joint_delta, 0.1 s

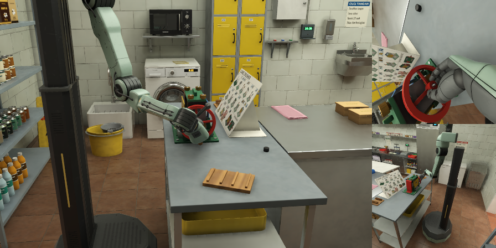R joints 48 18 68 53 -110 38, 492 -144 957, 4 100 -1, 45 -2 -90, 25, tips 18 35 149, 30 78 150, 8 79 150, -13 51 67. Torso joints 783. Base. Camera 284 -1545 1460, 10 94 -33, 99 -11 0

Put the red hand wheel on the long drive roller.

R517527458490496477510t501493500i500507500m500506500r500499503 B500500500
